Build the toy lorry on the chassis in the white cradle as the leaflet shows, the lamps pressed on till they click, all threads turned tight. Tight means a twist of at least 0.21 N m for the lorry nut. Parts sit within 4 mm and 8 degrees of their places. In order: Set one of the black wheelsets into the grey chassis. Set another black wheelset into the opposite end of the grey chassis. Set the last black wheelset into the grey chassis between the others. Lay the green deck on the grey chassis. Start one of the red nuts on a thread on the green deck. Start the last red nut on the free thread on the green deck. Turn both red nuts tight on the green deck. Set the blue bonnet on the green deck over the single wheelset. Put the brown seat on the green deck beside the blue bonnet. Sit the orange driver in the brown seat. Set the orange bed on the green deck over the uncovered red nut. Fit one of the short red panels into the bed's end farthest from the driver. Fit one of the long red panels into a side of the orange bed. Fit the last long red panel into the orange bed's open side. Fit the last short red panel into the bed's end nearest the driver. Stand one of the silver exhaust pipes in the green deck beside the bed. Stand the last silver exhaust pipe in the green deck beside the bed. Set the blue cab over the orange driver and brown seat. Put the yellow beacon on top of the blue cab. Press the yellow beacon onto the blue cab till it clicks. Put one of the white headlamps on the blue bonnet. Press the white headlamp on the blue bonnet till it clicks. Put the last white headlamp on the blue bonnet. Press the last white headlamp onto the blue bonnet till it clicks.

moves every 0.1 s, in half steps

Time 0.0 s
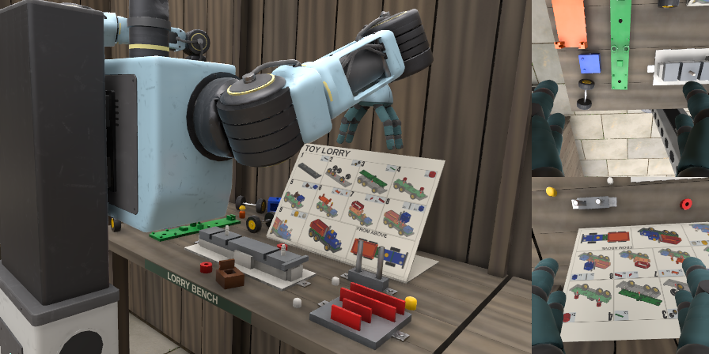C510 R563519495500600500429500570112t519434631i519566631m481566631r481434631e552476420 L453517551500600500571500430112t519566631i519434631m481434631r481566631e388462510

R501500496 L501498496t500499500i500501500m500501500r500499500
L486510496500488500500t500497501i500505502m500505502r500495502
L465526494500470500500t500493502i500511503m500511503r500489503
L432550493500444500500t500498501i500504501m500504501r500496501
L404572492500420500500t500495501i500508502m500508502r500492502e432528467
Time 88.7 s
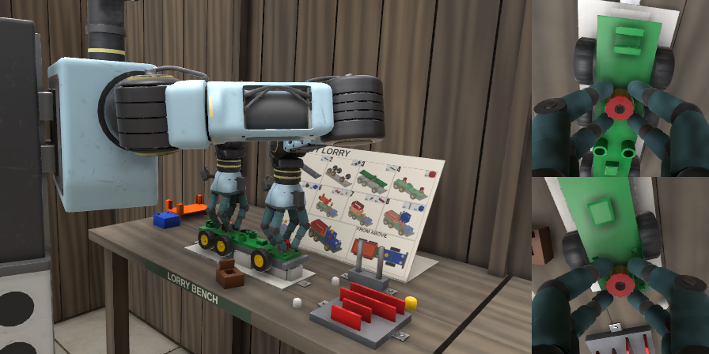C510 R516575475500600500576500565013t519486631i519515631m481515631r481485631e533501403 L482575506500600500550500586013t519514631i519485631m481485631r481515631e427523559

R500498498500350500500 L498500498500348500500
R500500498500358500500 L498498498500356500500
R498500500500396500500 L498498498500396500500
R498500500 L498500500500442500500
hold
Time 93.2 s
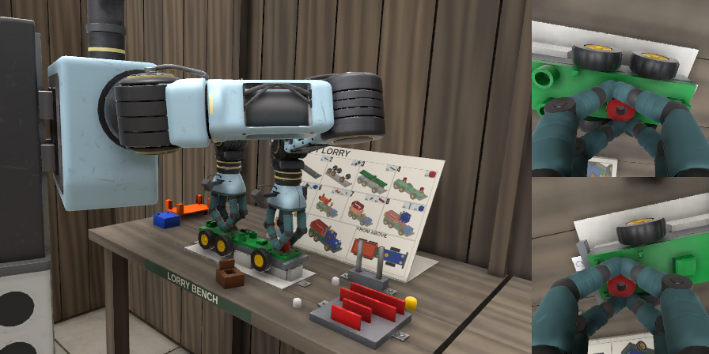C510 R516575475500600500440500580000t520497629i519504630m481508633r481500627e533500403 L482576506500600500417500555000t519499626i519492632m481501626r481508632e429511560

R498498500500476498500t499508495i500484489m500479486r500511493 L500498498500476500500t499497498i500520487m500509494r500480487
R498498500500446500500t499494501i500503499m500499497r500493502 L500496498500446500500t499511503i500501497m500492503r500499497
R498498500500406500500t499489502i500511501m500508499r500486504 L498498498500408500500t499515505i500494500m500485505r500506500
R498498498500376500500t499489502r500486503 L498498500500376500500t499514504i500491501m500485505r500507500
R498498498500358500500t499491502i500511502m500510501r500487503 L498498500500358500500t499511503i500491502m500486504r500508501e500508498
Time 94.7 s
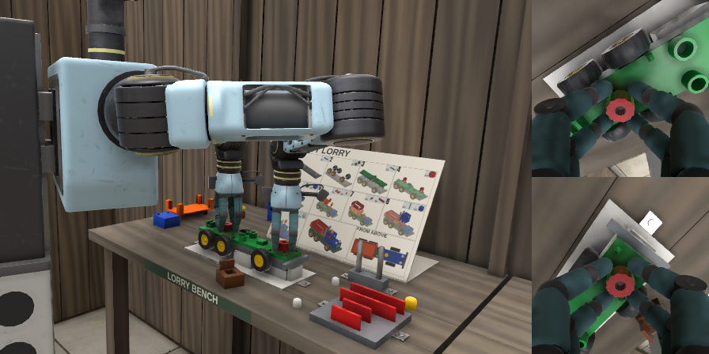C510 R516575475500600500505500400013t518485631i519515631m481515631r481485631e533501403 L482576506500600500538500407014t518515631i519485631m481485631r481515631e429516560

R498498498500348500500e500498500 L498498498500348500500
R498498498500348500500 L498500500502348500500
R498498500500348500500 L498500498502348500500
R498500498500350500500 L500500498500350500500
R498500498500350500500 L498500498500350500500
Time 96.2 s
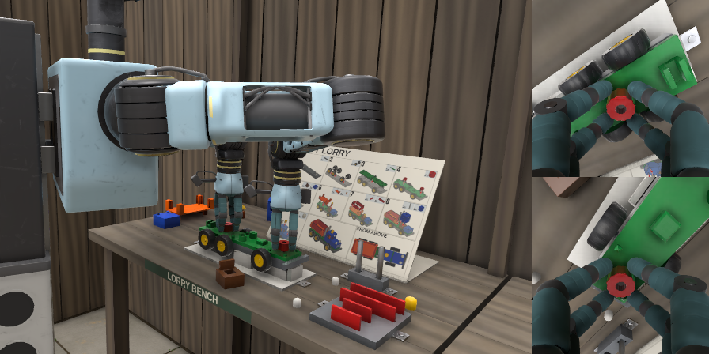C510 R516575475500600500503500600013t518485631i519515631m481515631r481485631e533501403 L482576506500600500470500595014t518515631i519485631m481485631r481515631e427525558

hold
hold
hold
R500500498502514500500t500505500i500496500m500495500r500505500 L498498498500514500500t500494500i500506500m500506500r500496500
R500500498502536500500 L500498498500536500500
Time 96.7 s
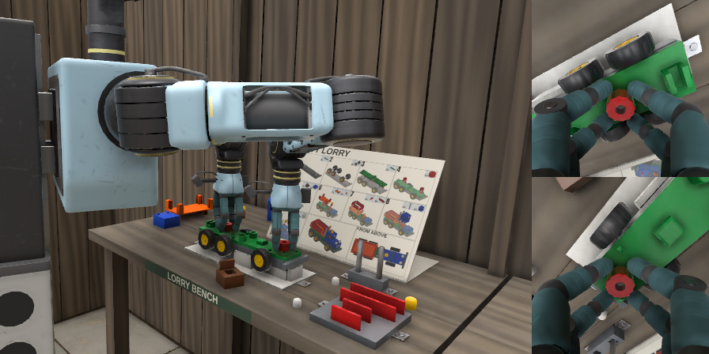C510 R516575475500600500499500600011t518486631i519514631m481514631r481486631e533501403 L482576506500600500466500594011t518513631i519486631m481486631r481514631e427525559

R500500498502574500500t500505500i500495500m500495500r500505500 L500500498500574498500t500494500i500506500m500506500r500496501
R498500498500610500500t500505500i500495500m500495500r500505500 L500500498500610498500t500500499i500506499m500506499r500495500
R498500498500634500500t500505500m500495500r500505500e500498502 L500500500500634498500i500506500m500505500r500495500
R498500498500646500500t500502499i500499499m500498499r500501499 L500500500500646500500t500499499i500502499m500501499r500499499
R500500498500650500500t500510495i500486493m500485492r500514492 L498500500502650500500t500488496i500515492m500514493r500486493
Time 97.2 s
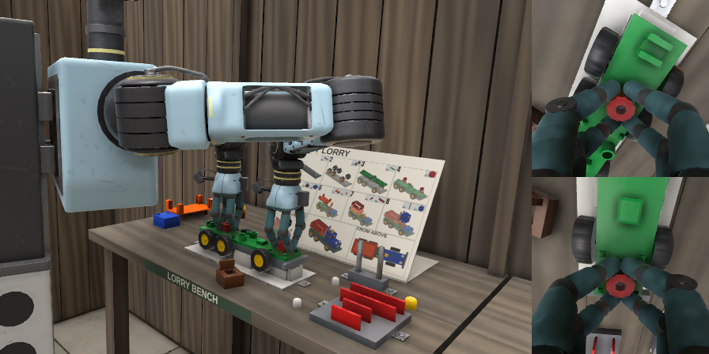C510 R516575475500600500566500575000t519493631i519508631m481508631r481493631e533501403 L482576506500600500537500593002t519510631i519492632m481494631r481508631e427523559

R500500498500650500500t500520488i500471482m500470481r500529481 L498500498502650500500t500479490i500528482m500527482r500473483
R500498498500650500500t500526483i500464473m500464472r500536473 L498498498500650500500t500475485i500536472m500534473r500464473e506482503
R498498500500650500500t500525484i500466475m500467475r500532476e500496500 L498498498500650500500r500466474
R498498500500652498500t499523485i500469476 L498498498500652500500i500533474m500530476r500467475
R498498500500652498500 L498498498500652500500
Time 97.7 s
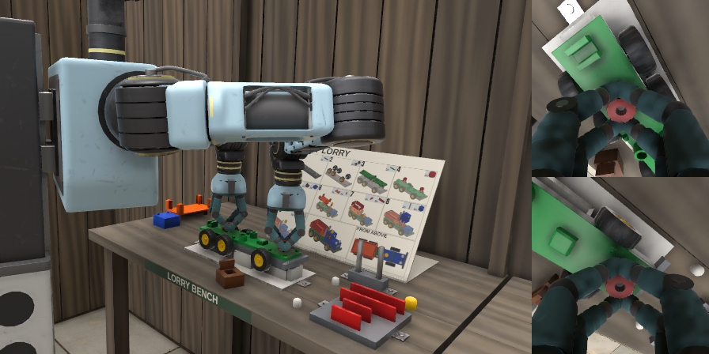C510 R516576475500600500598500480000t520496629i519502628m481504630r481498628e533501403 L482576506500600500599500514000t519502628i519495630m481499628r481506630e428520560

R498498500500652498500 L498498498500652500500
R498498500502650500500 L500498498500650500500r500466474
R498498500502650500500m500466473e500498498 L500498498500650500500t499482488
R498498498500650500500 L500498498500650500500
R498498498500652500500 L500498498498652500500
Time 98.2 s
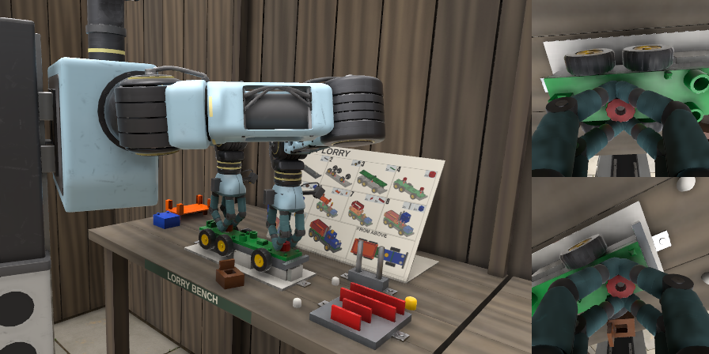C510 R516576475499600500530500405000t519496630i519503629m481506631r481499628e533501403 L482576506500600500560501420000t520501627i519494631m481500628r481507630e429518560

R498498500500652500500m500465472 L498498500498652500500i500535472e502482502
R498498500500652498500m500464472 L498498500498652500500t499482489i500536472
R498498500500650500500e500498502 L498498498500650500500r500465473
R498498498498650500500 L498498498500650500500
R498498498500650500500 L498498498500650500500t499484490
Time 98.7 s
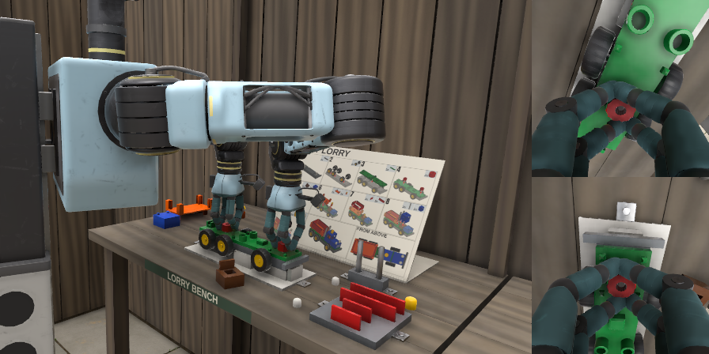C510 R516576475500600500432500427000t519496629i519503629m481507631r481500627e533501403 L482576506500600500460500408000t519499626i519493631m481501627r481507631e429515560

R498498498500652500500 L498498498500652500500m500527479
R498498500500652500500e500498502 L498498498500652500500
R498498500500652500500 L498500498500652500500i500537471r500464472
R498498500500650500500r500527478 L498500498500650500500
R498498500500650500500 L498500498500650500500r500463471
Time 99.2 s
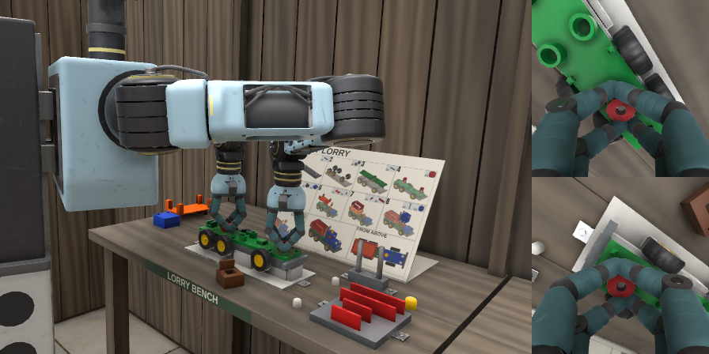C510 R516576475500600500403500524000t519495630i519502629m481508632r481501627e533501403 L482576506500600500400500490000t519500626i519492632m481502627r481509632e429513560

R498498498500644500500e500498502 L498498498500642500500
R498498498500604500500m500462470 L500498498500604500500
R498498498500558500500 L500498498500560500500
hold
R498498500 Lt499488493i500532478m500521485r500468478
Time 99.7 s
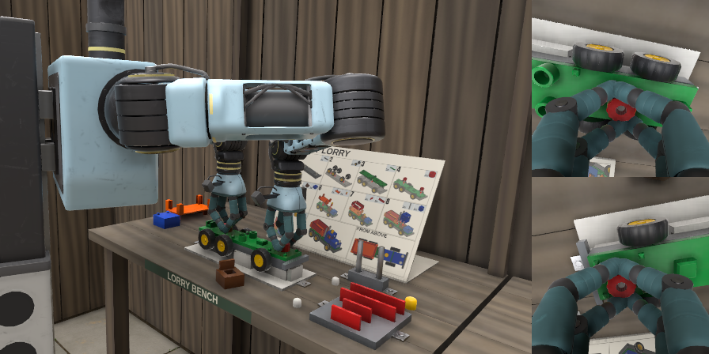C510 R516576475500600500438500579000t519495630i519503629m481509632r481501627e533501403 L482576506500600500416500554000t519500626i519492632m481502627r481509632e430512560

R498498500500502500500 Lt499490495i500529481m500518488r500471481
hold
hold
R498498500500484500500t499521487i500472479m500464473r500524482 L498498500500484500500t499492496i500526484m500515491r500473484
R498498500500464500500t499509495i500486491m500479487r500510494 L498498500500464500500t499501500i500514491m500503497r500485491
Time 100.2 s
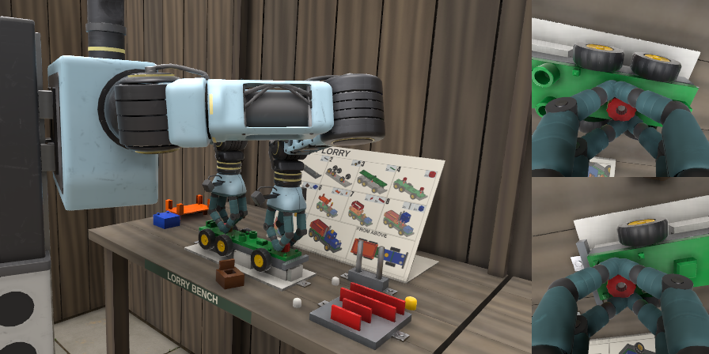C510 R516576475500600500436500577000t519495630i519503629m481509632r481501627e533501403 L482576506500600500414500551000t519500627i519492632m481501627r481510632e430512560

R498498500500426500500t499495500i500505500m500498496r500491502 L498498498500424500500t499511503i500499497m500489503r500499497
R498498500500390500500t499490502i500512502m500505499r500484504 L498498498500390500500t499514504i500492500m500485504r500505499e502500500
R498496498502364500500t499490502i500513503m500507500r500484504e500500498 L498498498500366500500t499514504i500489502m500483505r500508501
R498498498500354500500t500491502i500512503m500509502r500486504 L498500500500354500500t499510503i500489502m500485504r500508502
R498498498500350500500t500496501i500506502m500504501r500493502 L498498498500350500500t500503501i500496501m500494501r500506501
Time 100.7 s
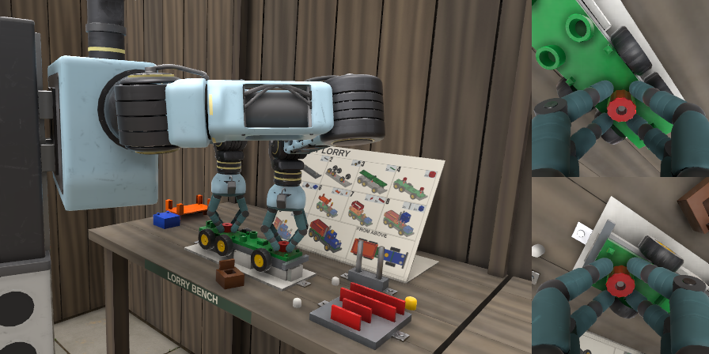C510 R516576475500600500400500507014t518485631i519515631m481514631r481485631e533501403 L482576506500600500404500473016t518517632i519484631m481484632r481515631e430512560

R498500498500350500500t500499500i500501500r500499500 L498500500500348500500t500499500m500499500r500502500
R498500498500350500500t500501500 L498500500500350500500i500501500m500503499r500499500
R498500498500350500500 L498500500500350500500i500501500
R498500498500350500500i500499500r500501500e500498500 L498498498500350500500i500501500
R498498498500348500500 L498498498500348500500m500501500
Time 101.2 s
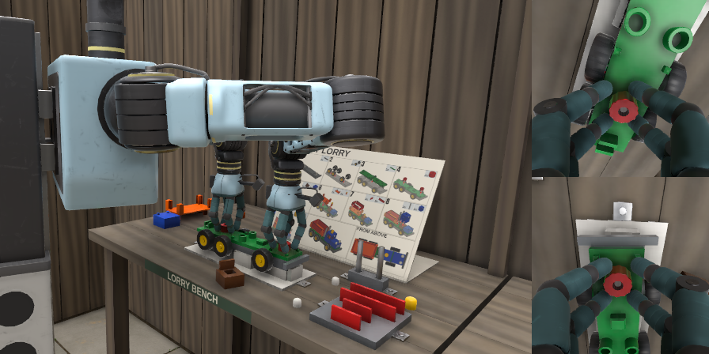C510 R516576475500600500445500417018t518485631i519519632m481513631r481484631e533501403 L482576506500600500476500403014t518515631i519485631m481485631r481515631e429515560

R500502500502348500500r500502500 L498498498500348500500
R502502500502348500500i500493499 L500500498500348500500
R502504502502348500500i500490498 L502500500500350500500
R500500500502348500500i500495499 L500500500500350500500
R498498498502350500500i500499500 L498498500502350500500e502510498
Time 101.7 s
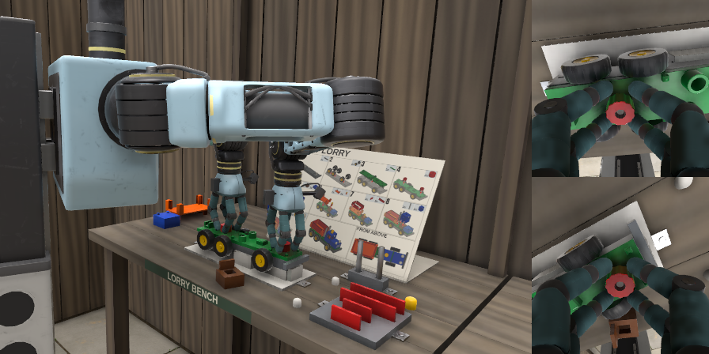C510 R516576475500600500546500411012t518485631i519514631m481514631r481485631e533502403 L482576506500600500573500432014t518515631i519485631m481485631r481515631e428518560

R498498498500350500500i500501500e500498500 L498498498500350500500
R498500498500350500500 L498498498500348500500
R500502500500348500500 L500500498500348500500
R498500500500348500500 L498500498500348500500
R498498498500348500500m500502500 L498500498500350500500
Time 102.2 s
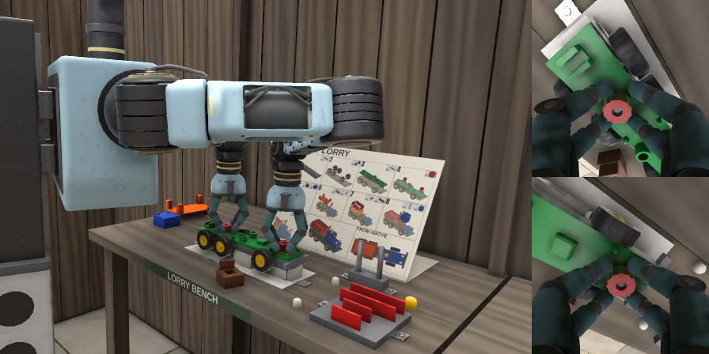C510 R516576475500600500600500497013t518485631i519515631m481514631r481485631e533502403 L482576506500600500595500531014t518515631i519485631m481485631r481515631e428520560

R498498498500350500500e500498498 L498498498500350500500
R498498498500350500500 L498500498500350502500e500514498
R500500498500350500500 L498500500500350502500
R500500498500348500500 L500500498500348500500
R500500498500348500500 L500498498500348500500
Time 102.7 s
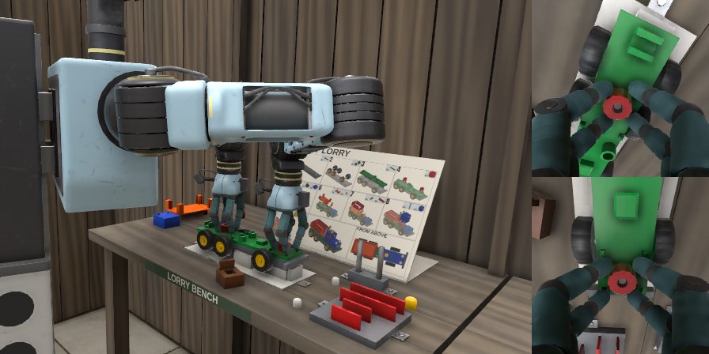C510 R517576475501600500552500585018t518485631i519520633m481515631r481480632e533501403 L482576505500600500520500598014t518515631i519485631m481485631r481515631e427523559

R494502503502356502500i500494498r500505499e500500502 L500500500500356500500
R498502504500396500500i500496499r500508498 L498500502500396500500
R499502504500440500500r500509498 L500500502500442500500
R500500500500476500500r500503499
Rr500499500
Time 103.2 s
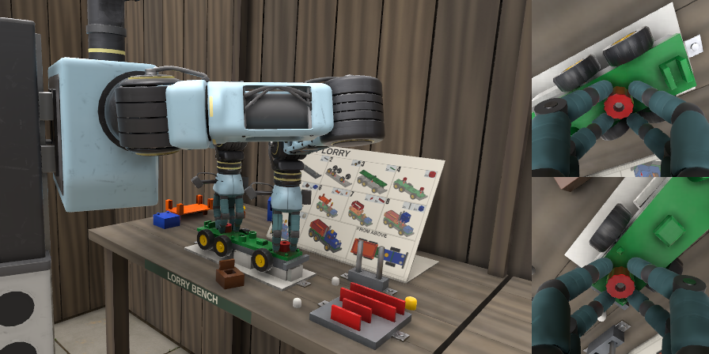C510 R516576476500600500498500600013t518485631i519514631m481515631r481487631e533501403 L482576506500600500464500593014t518515631i519485631m481485631r481515631e427526558

Rr500499500
R498498498r500499500
R498498498500508500500t500506500i500495500m500495500r500505500 L498500500500508500500t500494500m500505500r500494500
R498498498500524500500 L498500500500524500500
R498500498500554500500t500506500i500495500 L498500498500554500500t500494500m500505500
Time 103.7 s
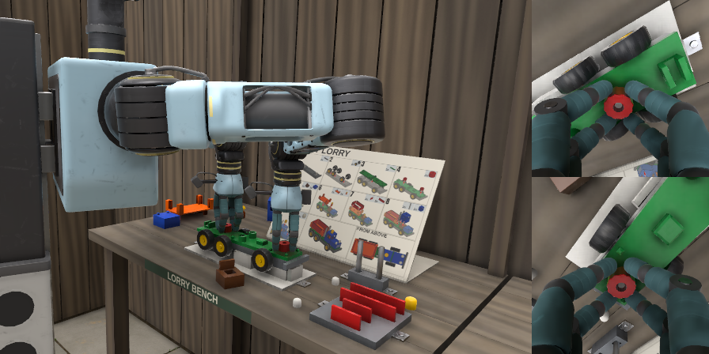C510 R516576475500600500505500600004t518490631i519511631m481512631r481489631e533501403 L482576506500600500471500596010t518511632i519485631m481489631r481510631e427526558

R498500498500592500500t500506500i500495500m500501500r500505500 L498500498500592500500t500500499m500505500r500494500
R498500498500624500500t500505500i500495500m500500499r500505500 L500500498500624500500m500505500r500494500e505482505
R498500498500642500500i500495500r500505500 L500500498500642500500m500505500
R498500498500648500500t500506497i500491496m500490497r500507497e500494498 L500498498500648500500t500488496i500516494m500513493r500487493
R500500498500650500500t500516491i500477487m500476489r500520488 L498498500500650500500t500478490i500530484m500527483r500474482
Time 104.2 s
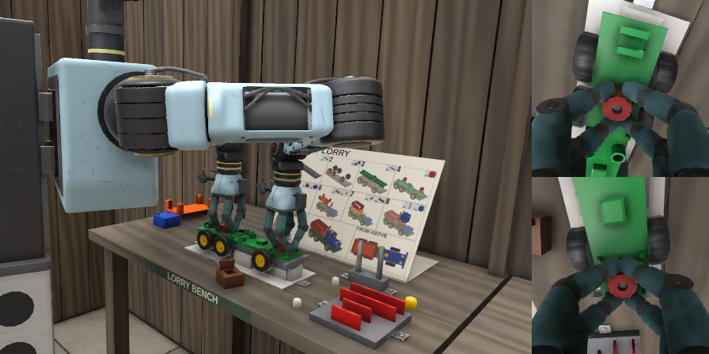C510 R516576475499600500580501560000t519494632i519506631m481510630r481496630e533502403 L482576506500600500555500583000t519506630i519490630m481494631r481505631e428523559

R500498498500650498500t500525484i500466475m500465478r500531477 L498498498500650500500t500474485i500537475m500535472r500465471
R500498498500652498500t500526482i500464471m500465474r500533473 L498498498500650498500i500532477r500466472
R498498498500652498500i500467473m500469476r500530476 L498498498500650498500t500480487i500532477r500466473
R498498498500652500500t499524484 L498498500500652500500t499483489m500532475
R498498498500652500500 L498498500500652500500
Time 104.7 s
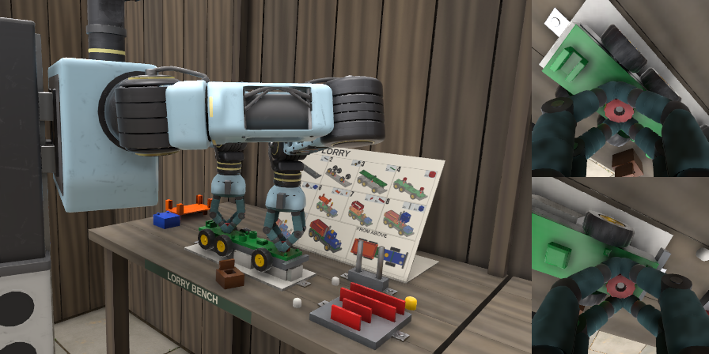C510 R516576475500600500591500459000t520497630i519503630m481505629r481499629e533502403 L482577506500600500600500493000t519500627i519493629m481497629r481504631e428520560

R500498498500652500500e500496502 L498498500500652500500e504484502
R500498498500650498500 L498498498500650500500
R500498498500650498500 L498498498500650500500
R498498498500650500500 L498498498500650500500r500465472
R498498498500652500500 L498498500500652498500
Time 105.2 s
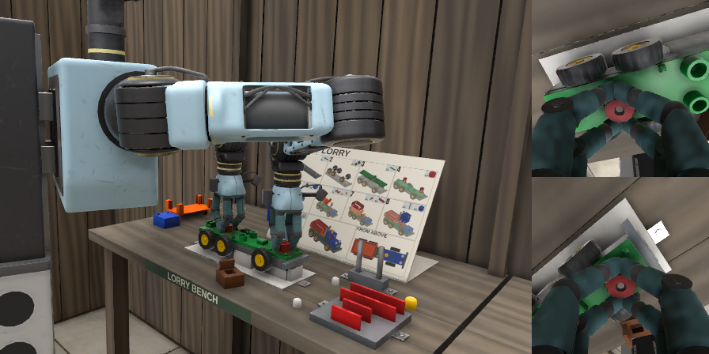C510 R516576475500600500509500400000t520497630i519504630m481505629r481499629e533501403 L482577506500600500543500410000t519499626i519493629m481498629r481505631e429518560

R498498498500652500500m500468476 L498498500500652498500r500464471e502482502
R498498498500652500500 L498498500500652500500i500532476m500530476
R498498500500652500500e500498502 L498498500500652500500
R500498500500652500500 L498498498500652500500
R500498500500650500500 L498498498500650500500
